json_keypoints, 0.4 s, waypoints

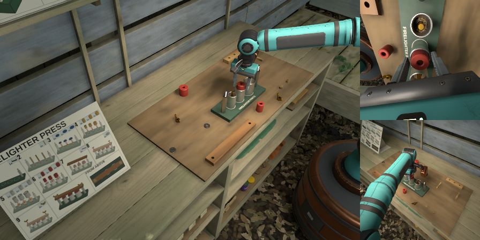R 733 116 114, 0 0 -100, 100 -3 0, 52. Camera 513 1213 960, 31 -64 -70, -90 -44 0
{"arm": {"points": [733.0, 116.1, 233.6, 696.9, 116.7, 113.6, 768.7, 114.4, 113.5]}}

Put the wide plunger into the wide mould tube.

{"arm": {"points": [733.9, 116.4, 250.9, 697.6, 117.0, 131.0, 769.4, 114.6, 130.8]}}
